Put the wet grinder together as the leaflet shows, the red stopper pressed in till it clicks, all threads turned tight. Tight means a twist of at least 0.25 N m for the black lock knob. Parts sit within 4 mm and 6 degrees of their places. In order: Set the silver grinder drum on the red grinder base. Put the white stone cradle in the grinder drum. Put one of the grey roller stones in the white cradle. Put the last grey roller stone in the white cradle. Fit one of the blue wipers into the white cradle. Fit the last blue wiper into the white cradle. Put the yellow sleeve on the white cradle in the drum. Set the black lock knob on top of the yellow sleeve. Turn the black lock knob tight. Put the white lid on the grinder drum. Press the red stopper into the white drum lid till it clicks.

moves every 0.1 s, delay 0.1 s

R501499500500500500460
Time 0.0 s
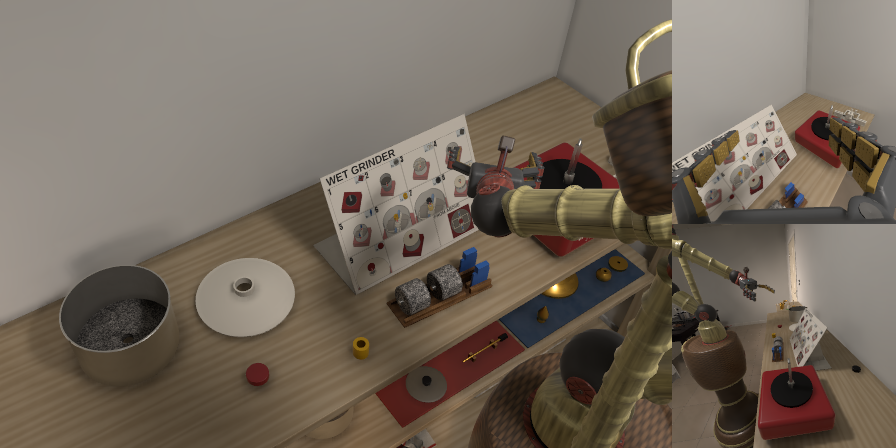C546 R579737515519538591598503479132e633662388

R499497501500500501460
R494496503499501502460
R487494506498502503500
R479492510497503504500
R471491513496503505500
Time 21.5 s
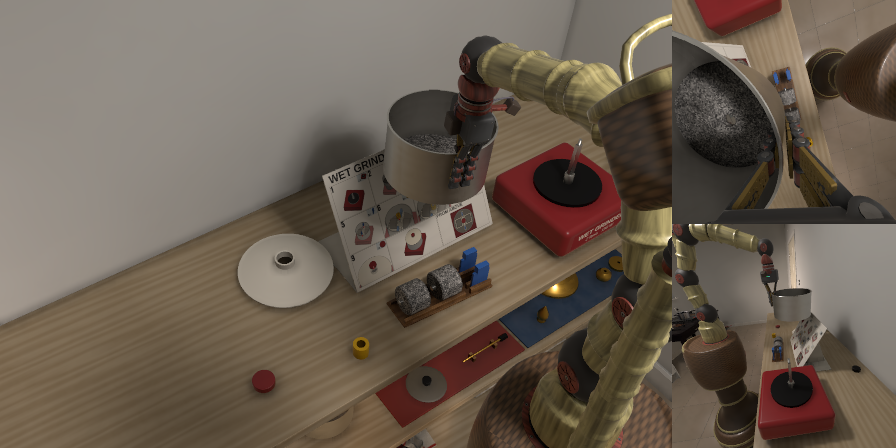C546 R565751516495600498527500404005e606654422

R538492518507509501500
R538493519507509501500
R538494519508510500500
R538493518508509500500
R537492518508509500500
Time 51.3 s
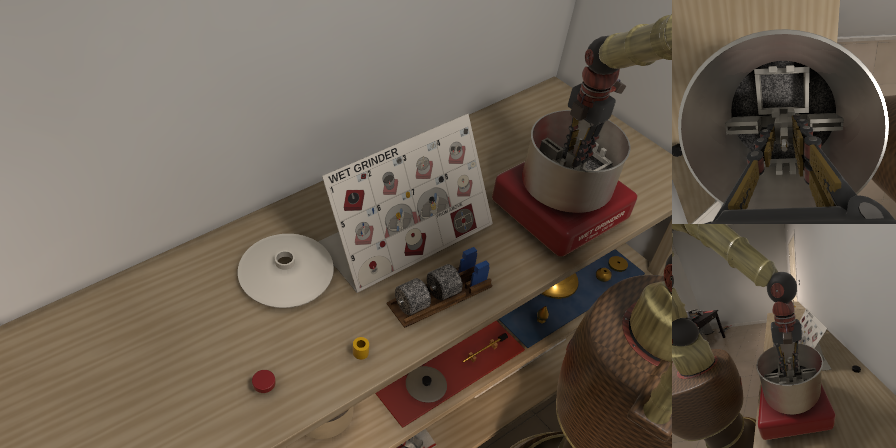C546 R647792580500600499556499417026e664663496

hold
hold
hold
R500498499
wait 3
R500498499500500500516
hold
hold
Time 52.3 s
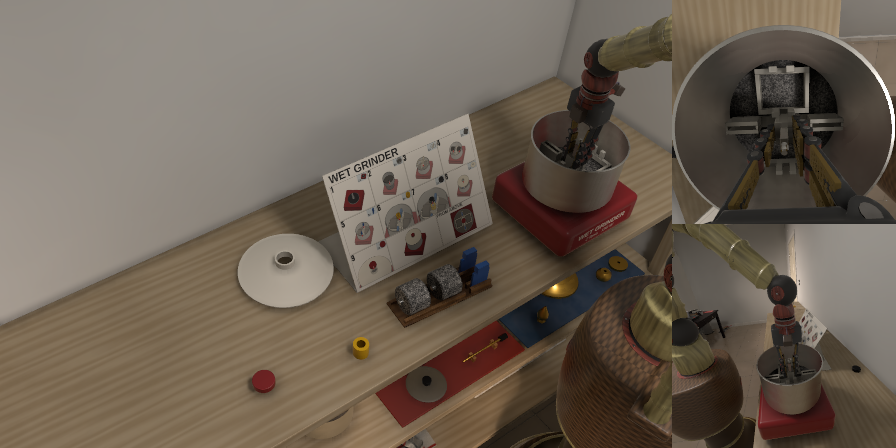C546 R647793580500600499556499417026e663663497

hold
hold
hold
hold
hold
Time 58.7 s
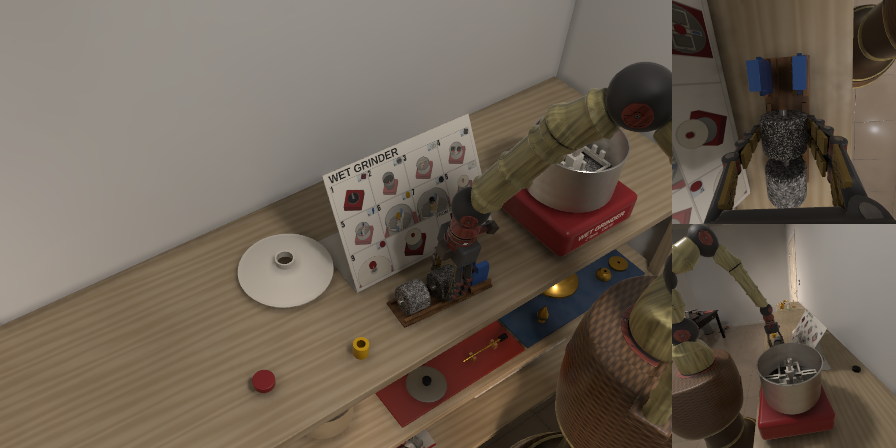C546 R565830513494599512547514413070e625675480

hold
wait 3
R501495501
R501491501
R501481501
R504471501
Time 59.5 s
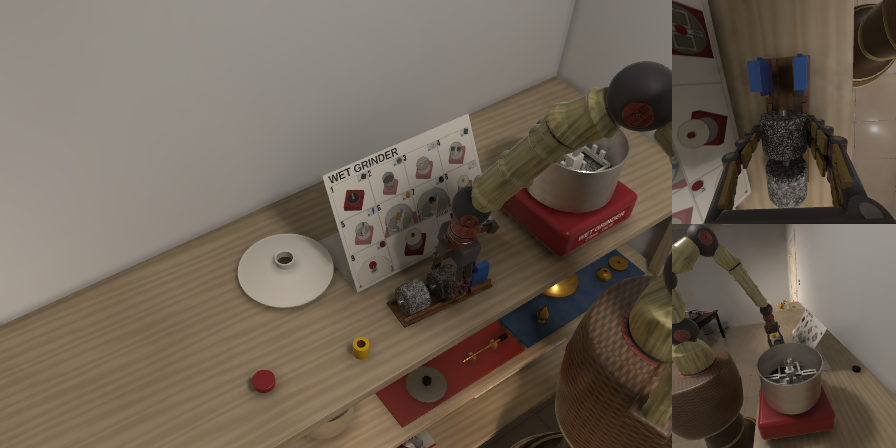C546 R565829513493599512547514413070e625675480

R508458505501500501500
R512452510501499502500
R518448516501499503500
R525448521501499503500
R531449526503499504500
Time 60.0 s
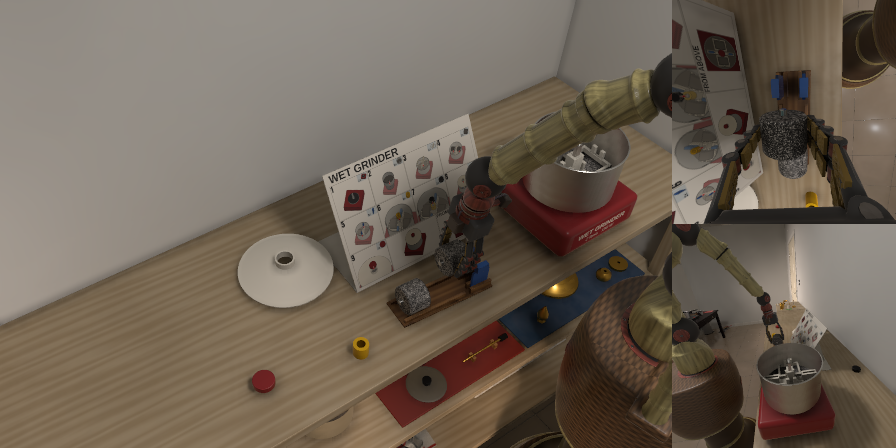C546 R570809517490599513548516414070e641665475

R535453530504499505500
R539456533505499505500
R541457535506500505500
R541457536506500503500
R541458536506500500500
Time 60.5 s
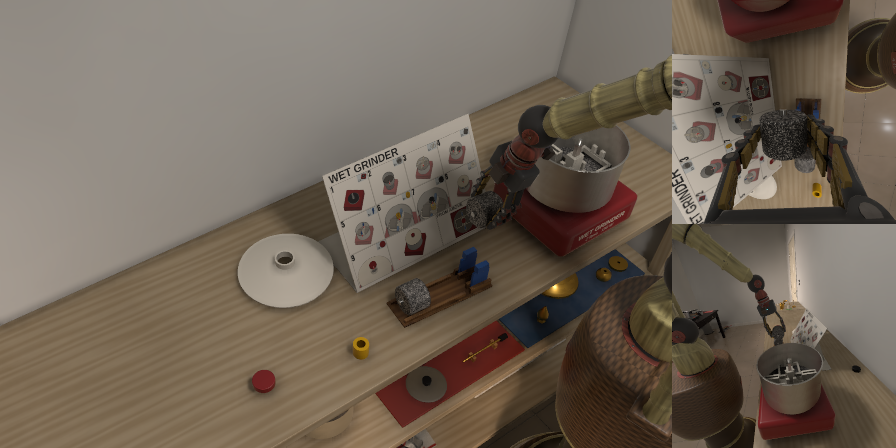C546 R588786533480596519548526416070e665657464

R542460537504501497500
R543462537501501495500
R544466538498501492500
R545471538495501490500
R546482538492500490500
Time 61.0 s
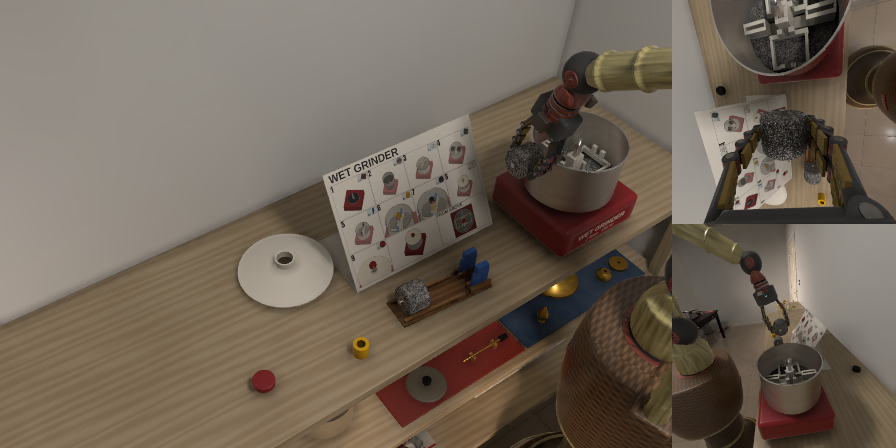C546 R610767551485597522549526417070e672654458

R545493537490499491500
R540507532491499493500
R533518526492499495500
R525528518494499496500
R517533512496500497500
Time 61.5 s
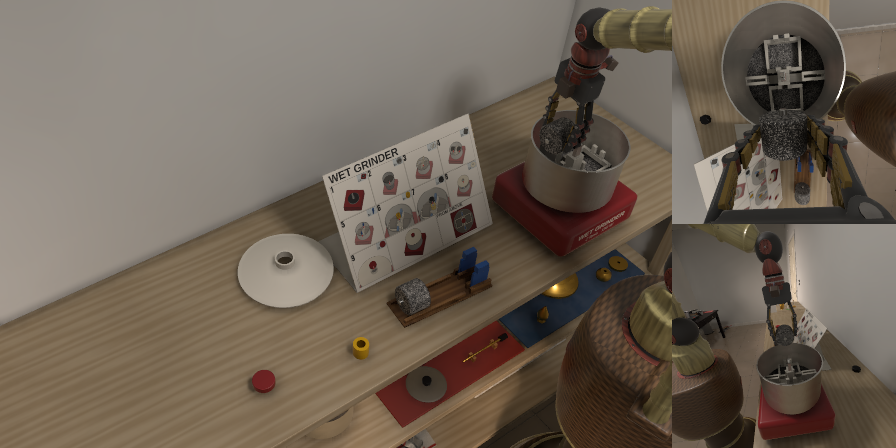C546 R633768570499600503553503415070e664656479

R509533505498500499500
R504529501
R501522499500500500500
R500515498
R500508499
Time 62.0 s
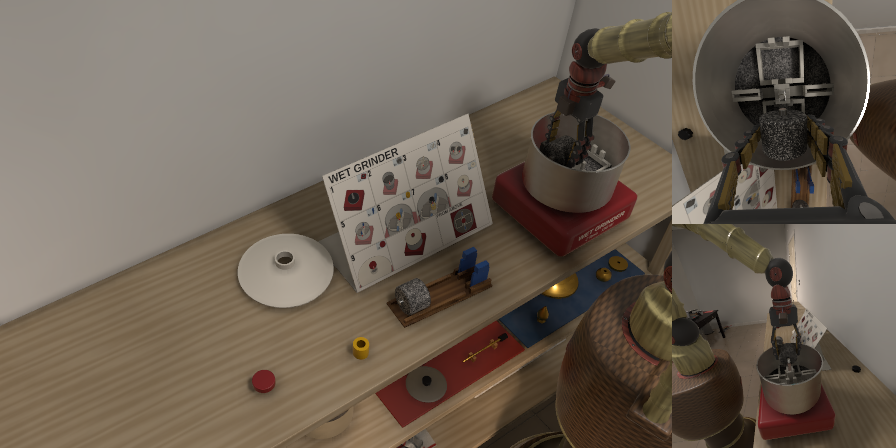C546 R636784573500600500553500415070e662659488

R500503499
hold
R500498498
hold
hold
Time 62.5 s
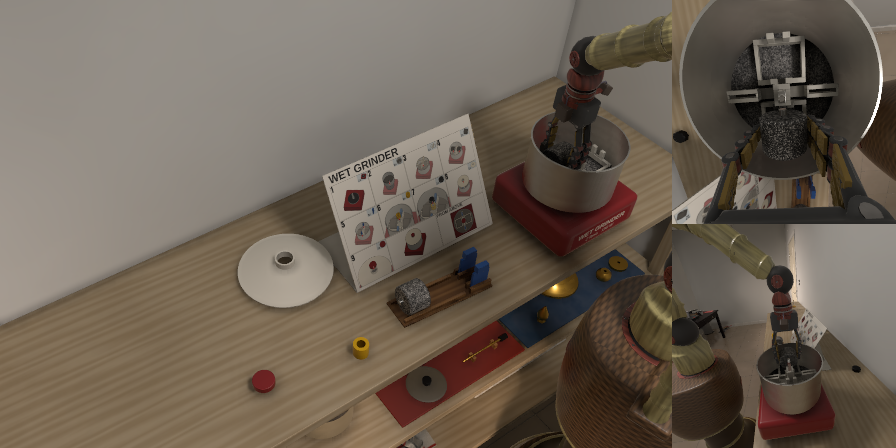C546 R636787573500600500553500415070e662660489

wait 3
R500497497
hold
R499496497
hold
hold
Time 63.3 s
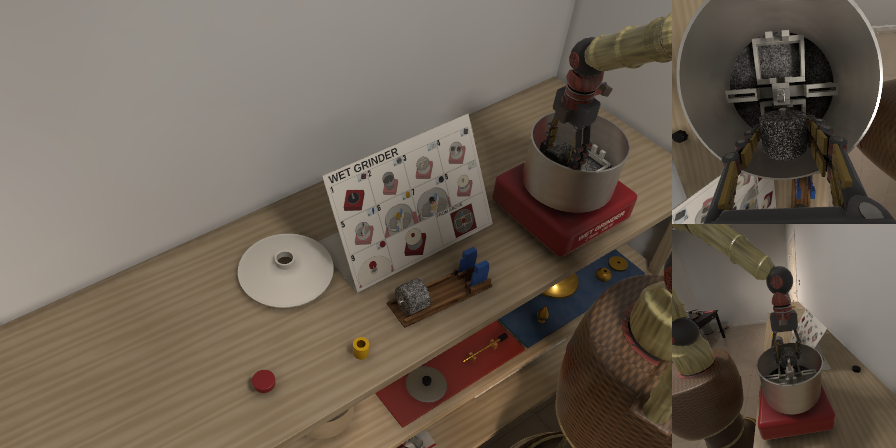C546 R636787572500600500553500415070e661660489

R501497499
R501499499
R501501499
R500502498
R500501498
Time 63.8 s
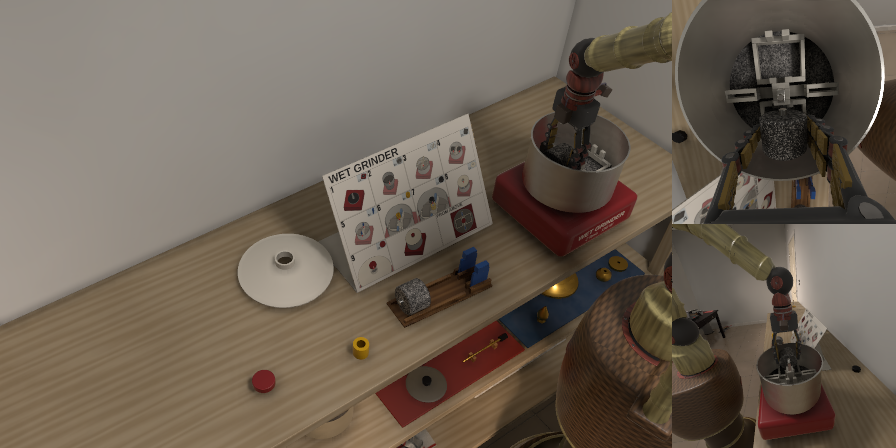C546 R636789572500600500553500415070e661660490

R500501498
R500502499
R500502499
R500502499
R501502498
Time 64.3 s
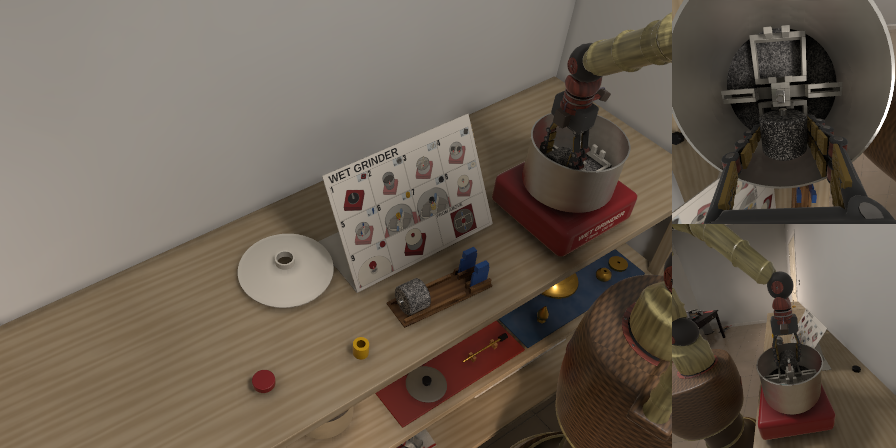C546 R636791572500600500553500415070e661661491

R501502498
R500501498
R500501499
R500502499
R500502498
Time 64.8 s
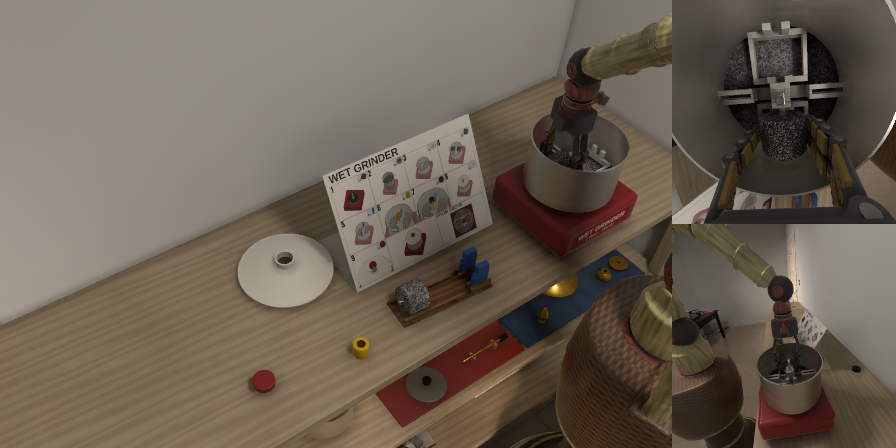C546 R636794572500600500553500415070e661662492

R500502498
R500502498
R500502498
R500501499
R500501499
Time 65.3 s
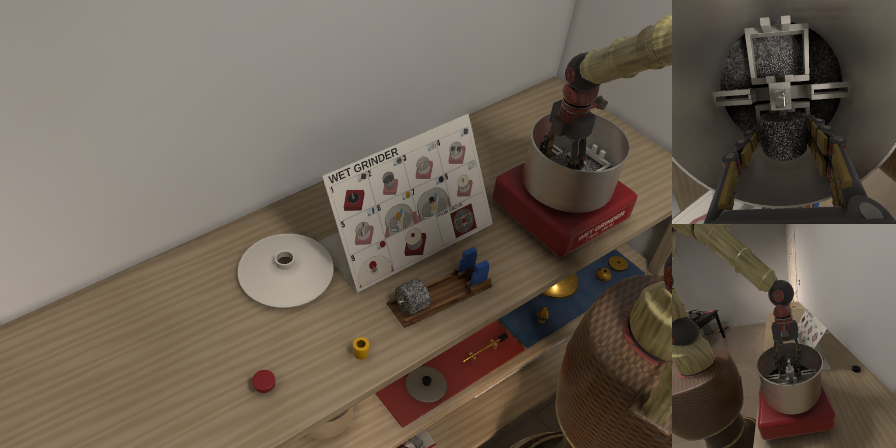C546 R636797572500600500553500415070e660663494

R501501499
R501502498
R500502498
hold
hold
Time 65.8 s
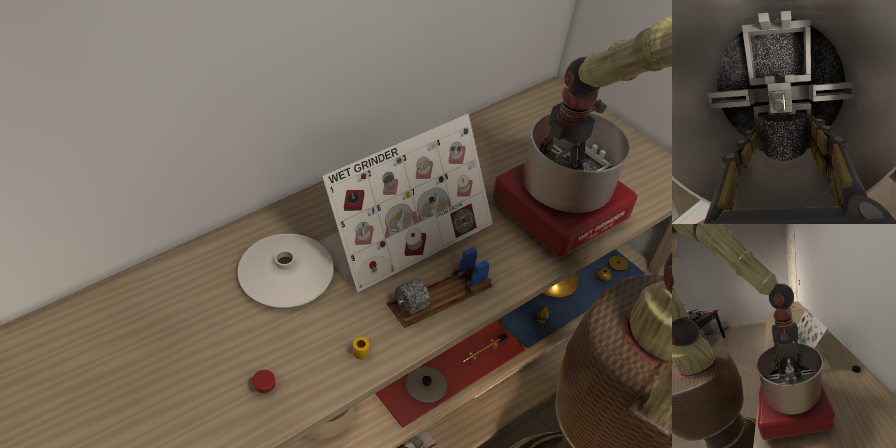C546 R636799572500600500553500415070e660663496

R500497499
hold
hold
hold
hold
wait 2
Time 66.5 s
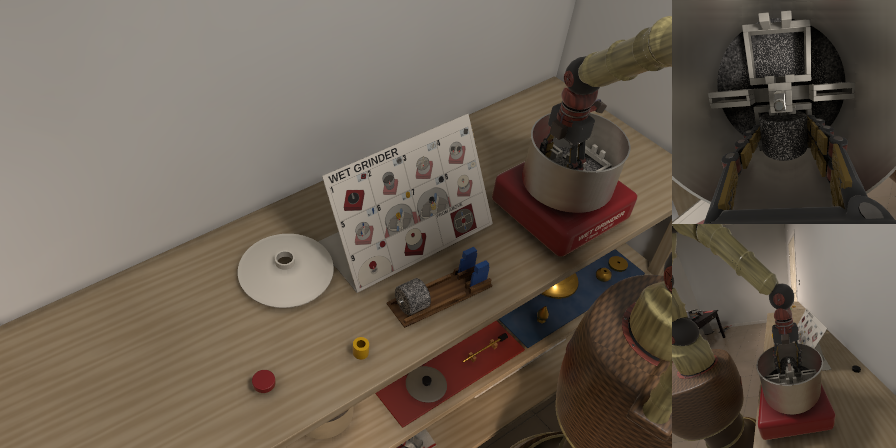C546 R636799572500600500553500415070e660663496

hold
hold
hold
hold
hold
R500498498500500500514
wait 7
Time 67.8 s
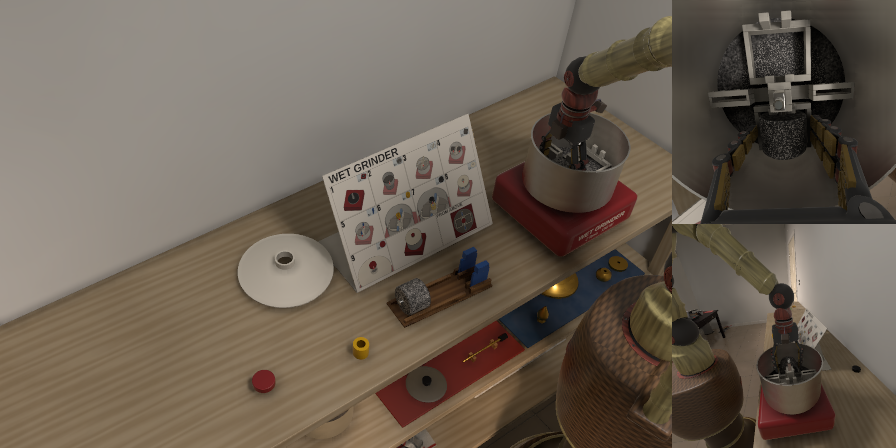C546 R636799572500600500553499415084e660663495

R501494499
R501487499
R500475498
R499464498
R497454496501500500500
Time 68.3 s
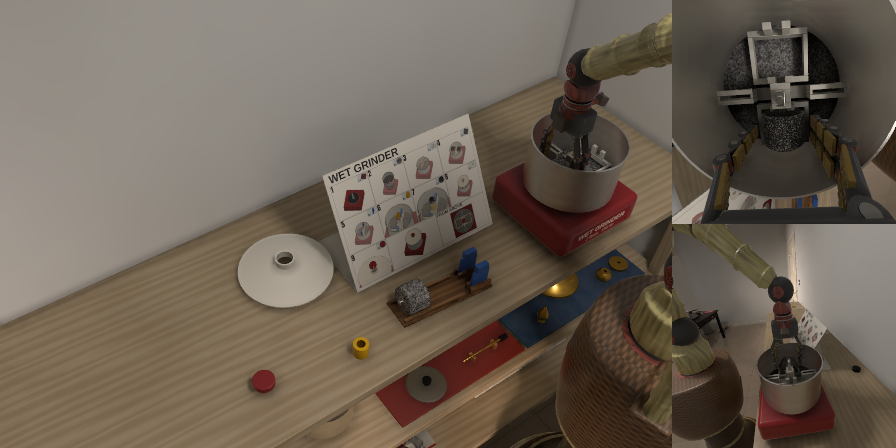C546 R636792572500600500553500415084e660662493

R494451493502500500506
R487455487504500501500
R479464481506501502500
R469477474509501504500
R461489468510500507500
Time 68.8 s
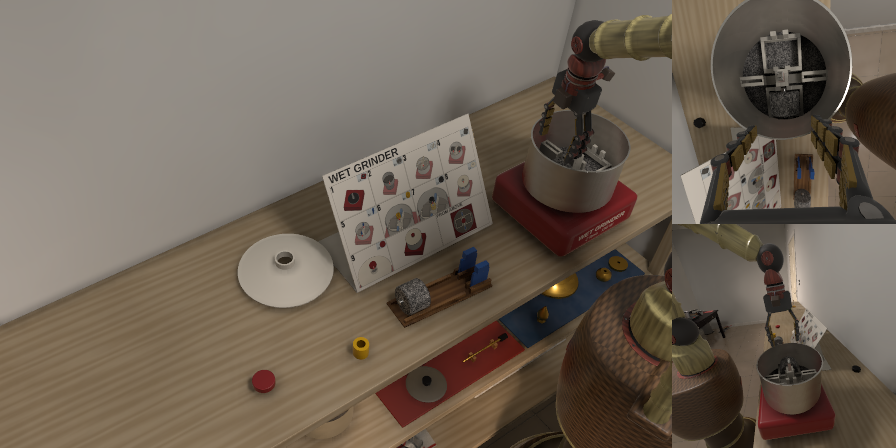C546 R629771566498600508552508415090e664656476

R456501462510500509500
R453510460509500510500
R452517460507499510500
R452521460504498510500
R452524460500498509500
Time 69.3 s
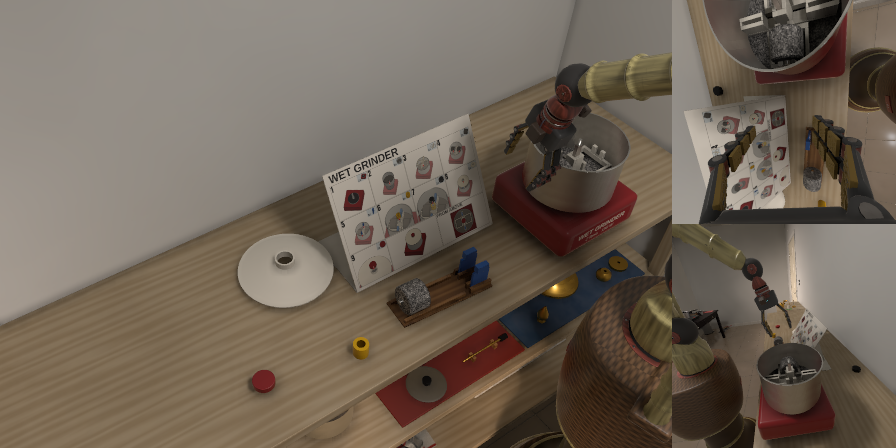C546 R604775546484595525549530418090e670655459

R453524460498498508500
R454525460496498505500
R454525459495499502500
R454526459495500499500
R454526459495500498500
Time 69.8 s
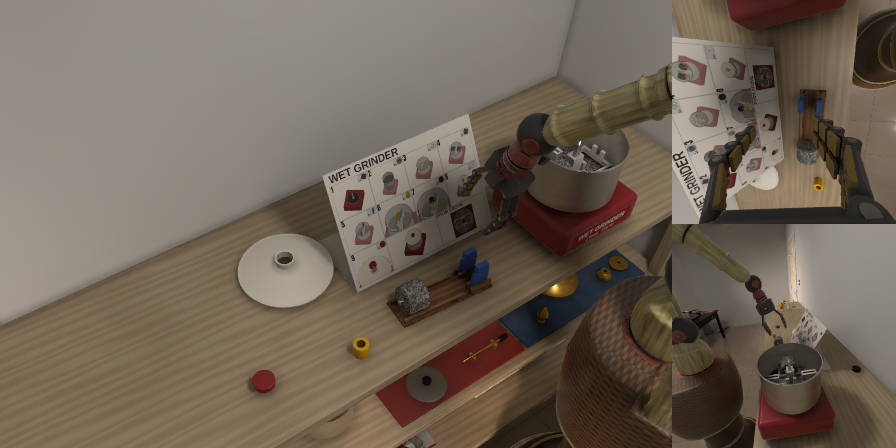C546 R579788525477595521548530418090e664657464

R455526459495501496500
R456526460496502494500
R461526464498502494500
R467527469499502495500
R475525476499502497500
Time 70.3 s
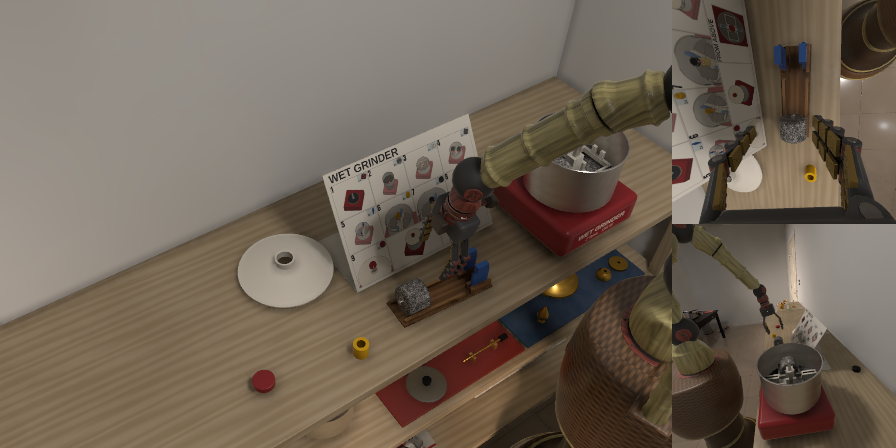C546 R555802505488598518548522415090e640663469

R483522483499501498500
R491516491
R497512496499500500500
R500506499
R501503500
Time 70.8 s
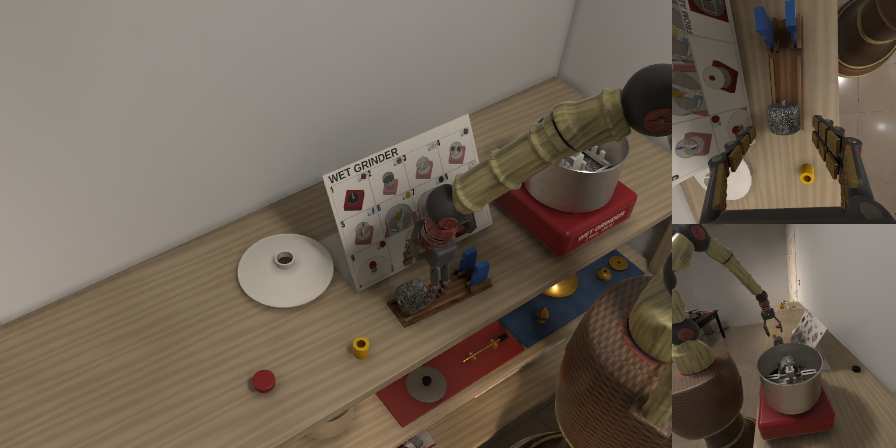C546 R548812499492598517547519414090e626669470

hold
hold
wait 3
R503498501
hold
R502498501
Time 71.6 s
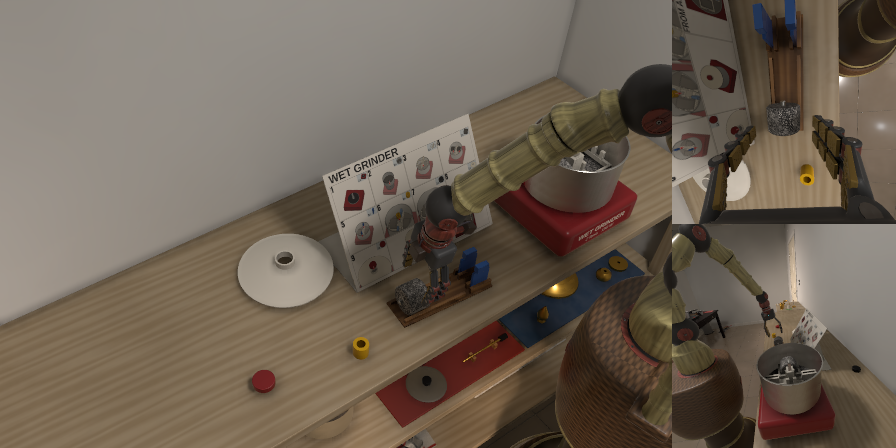C546 R548812499491598517547519414090e626670470

hold
hold
R501504501
R500511502499500500500
R499521505498500499500
R497528507498500499500
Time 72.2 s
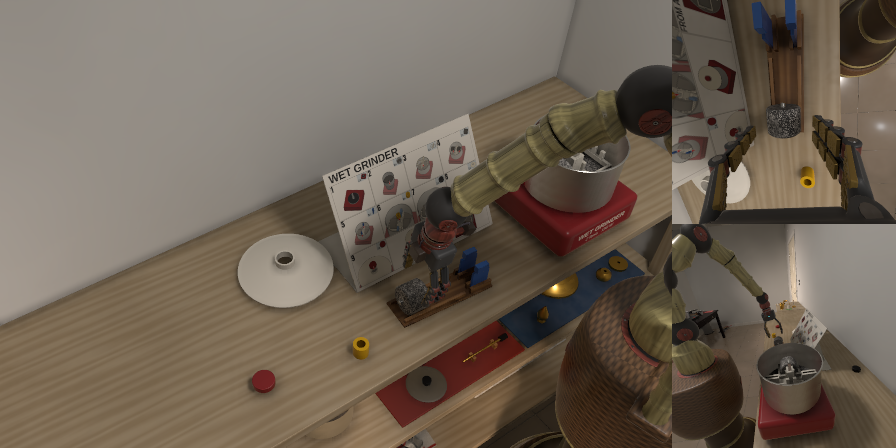C546 R548815500491598516547518414090e624671471

R497530506498500499500
R497526504498500500460
R500517503499500500460
R501509502500500500460
R502502501500500501500
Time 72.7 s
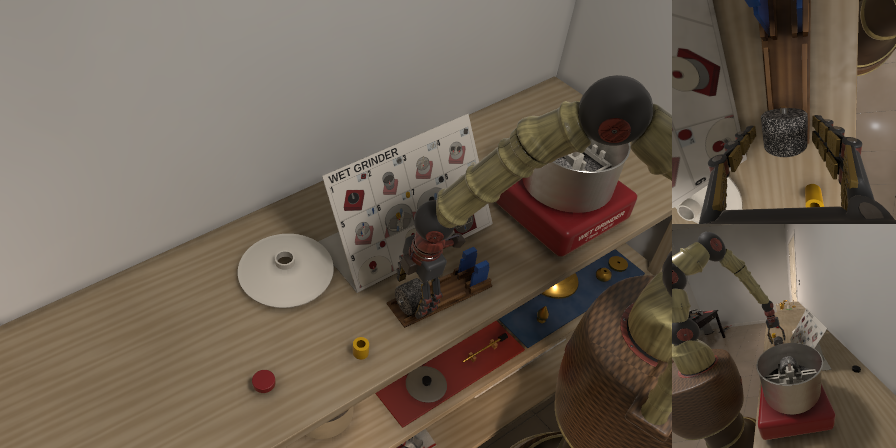C546 R546830503494599513547514413090e613679476

R502499500500500501460
R501498500500500500460
R501498500500500500460
R501498500500500500490
R501499500500500500490
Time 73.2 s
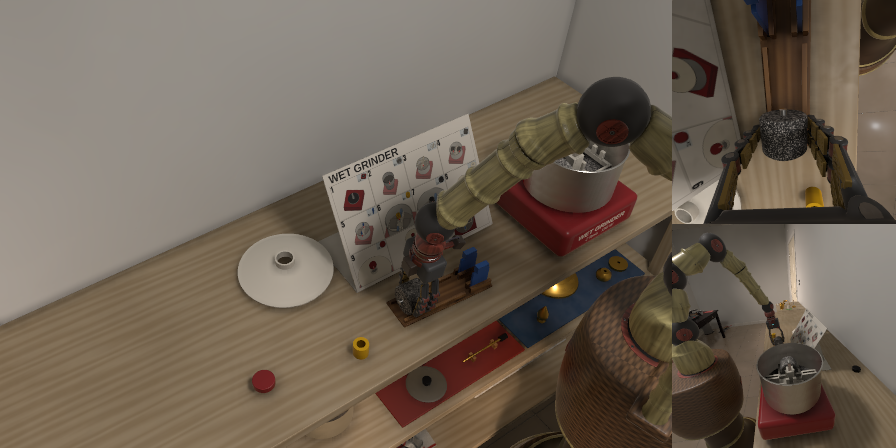C546 R546830503493599513547514413070e613679476

R501499500500500500490
hold
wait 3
R501495501
R501490501
R502480501
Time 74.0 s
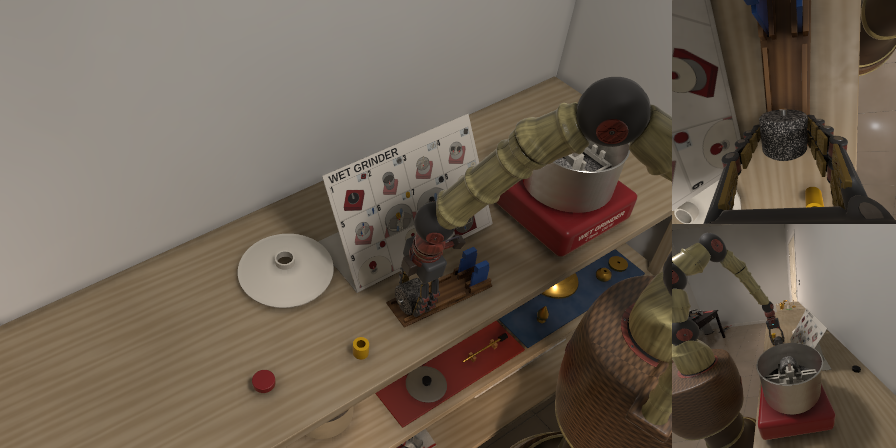C546 R546829503494599513547514413070e614679476

R504470502500500501500
R510459506500499503500
R517454512500498503500
R525452519501498504500
R532454525502498505500
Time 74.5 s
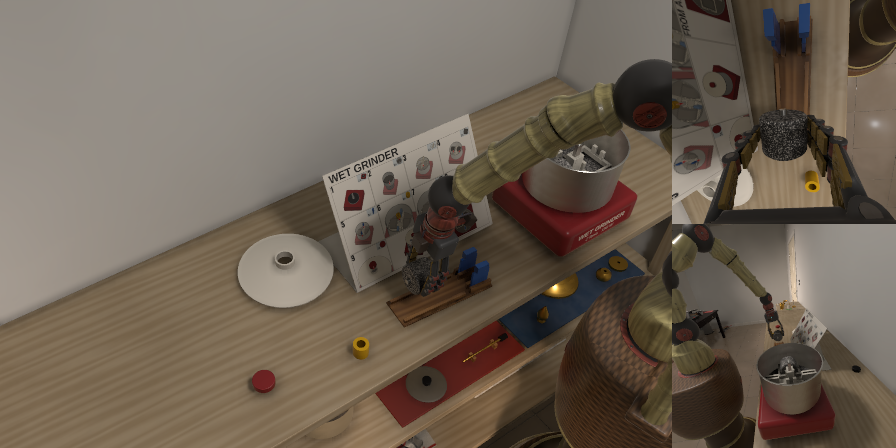C546 R551813506490599512549516414070e625670474

R538457530503498507500
R544460533504498507500
R547462535504499506500
R546462536505499505500
R546462537506500503500
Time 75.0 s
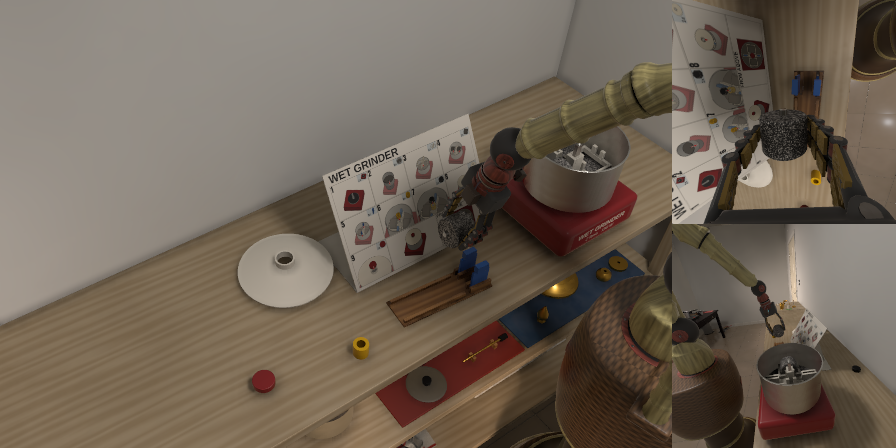C546 R575790525476595518549528417070e659658467

R547463536506501501500
R548462536505501499500
R548462537505501497500
R548463537504502496500
R548466537504503495500
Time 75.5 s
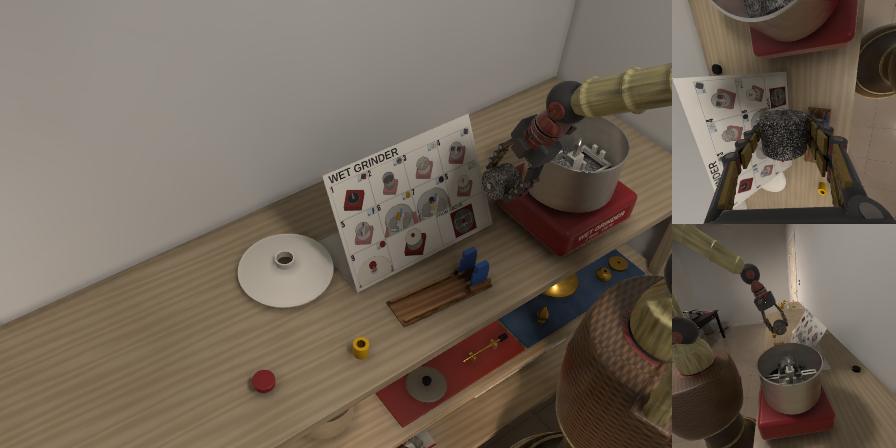C546 R599772543477594525549534419070e673655456

R549470538504503495500
R551474539503502494500
R553481540501502493500
R554487540498502492500
R555494541495501491500
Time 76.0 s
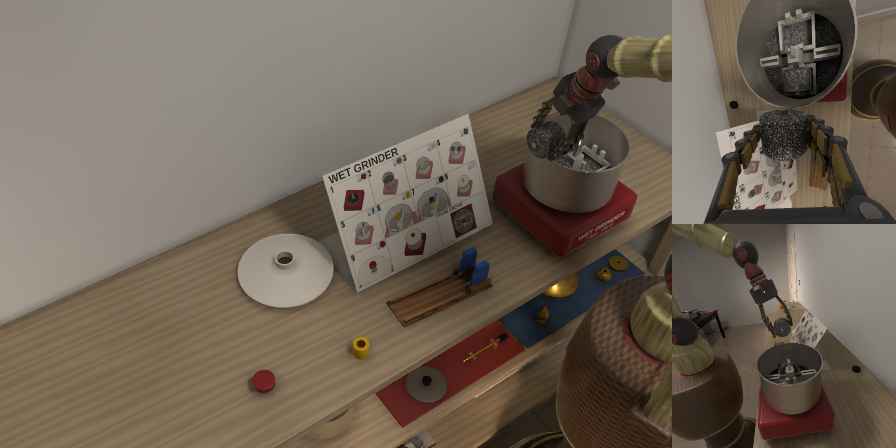C546 R623762561486595528549531419070e673654454

R556498541492500491500
R554502540489500492500
R551504537488499494500
R544511531489498495500
R535518524491498497500
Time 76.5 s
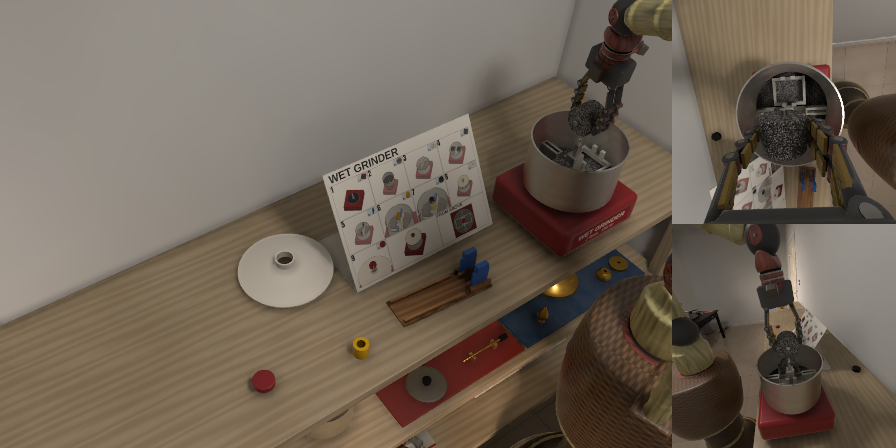C546 R650763582497600508553509416070e668655477

R524526515494499498500
R515531508496499498500
R507532502
R501529500
R499523499
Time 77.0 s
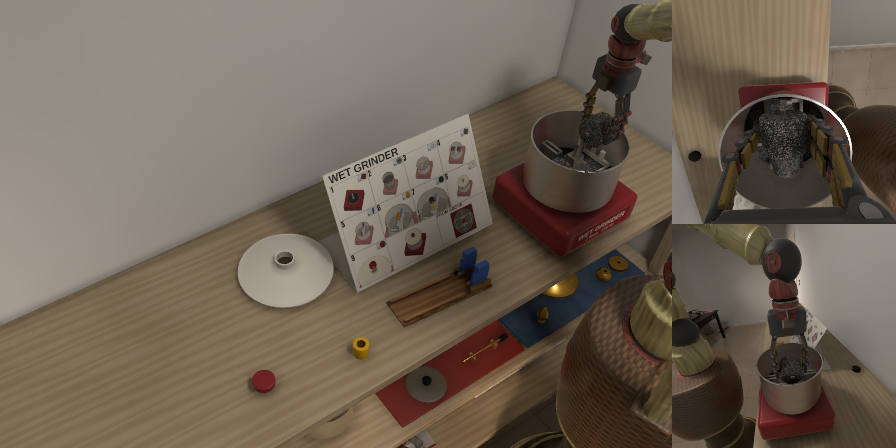C546 R660779588500600499555499416070e668660496

R500517499
R500510499
R500504498
R500499498
R500498498
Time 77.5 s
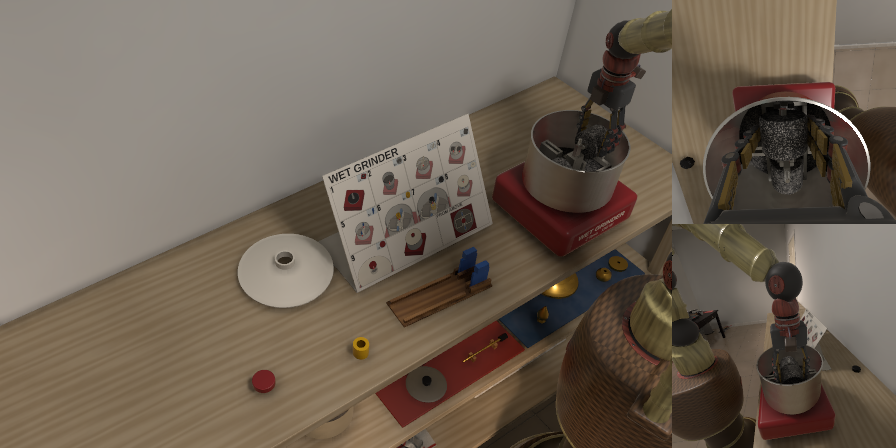C546 R660788588500600499555499416070e667662500

hold
hold
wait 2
R499496497
hold
R499496497
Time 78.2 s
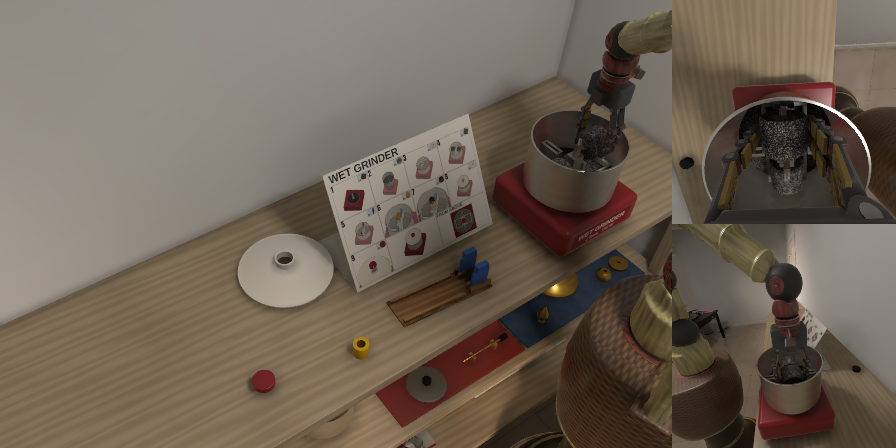C546 R659788588500600499555499416070e667663500

hold
hold
hold
R501497498
hold
R501499498
